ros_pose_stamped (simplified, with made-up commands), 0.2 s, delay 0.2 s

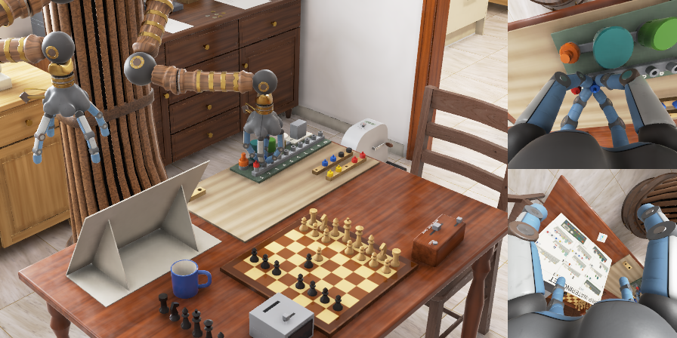R 450 -498 1089, 0 0 -100, 0 100 0, 195, tips 0 -110 179, 109 0 179, 0 109 179, -109 0 179. L 556 158 822, -2 -1 -100, -56 83 0, 15, tips 0 21 176, 15 2 175, -1 -13 176, -19 -3 175. Base. Camera 2087 -1455 2042, -61 62 -49, 72 70 -1
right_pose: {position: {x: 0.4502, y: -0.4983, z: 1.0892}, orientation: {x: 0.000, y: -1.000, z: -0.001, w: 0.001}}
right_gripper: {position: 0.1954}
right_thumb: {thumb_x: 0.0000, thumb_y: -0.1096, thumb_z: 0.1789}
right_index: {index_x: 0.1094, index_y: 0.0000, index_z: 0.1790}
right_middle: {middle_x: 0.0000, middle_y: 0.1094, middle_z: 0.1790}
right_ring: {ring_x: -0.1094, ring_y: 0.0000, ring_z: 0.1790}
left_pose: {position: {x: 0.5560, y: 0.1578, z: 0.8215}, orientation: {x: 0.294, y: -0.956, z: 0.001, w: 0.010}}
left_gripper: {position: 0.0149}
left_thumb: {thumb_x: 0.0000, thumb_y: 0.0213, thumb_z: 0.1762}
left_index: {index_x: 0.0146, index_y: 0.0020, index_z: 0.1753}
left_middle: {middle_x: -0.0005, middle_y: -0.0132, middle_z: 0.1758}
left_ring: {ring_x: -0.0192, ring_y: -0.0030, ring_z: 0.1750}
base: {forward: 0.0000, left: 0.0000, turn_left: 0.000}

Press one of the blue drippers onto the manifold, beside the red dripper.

right_pose: {position: {x: 0.4501, y: -0.4984, z: 1.0893}, orientation: {x: 0.000, y: -1.000, z: 0.000, w: 0.001}}
left_pose: {position: {x: 0.5557, y: 0.1579, z: 0.8126}, orientation: {x: 0.294, y: -0.956, z: 0.001, w: 0.010}}
left_gripper: {position: 0.0000}
left_thumb: {thumb_x: 0.0000, thumb_y: 0.0118, thumb_z: 0.1707}
left_index: {index_x: 0.0020, index_y: 0.0000, index_z: 0.1678}
left_middle: {middle_x: -0.0004, middle_y: -0.0009, middle_z: 0.1685}
left_ring: {ring_x: -0.0070, ring_y: -0.0010, ring_z: 0.1679}
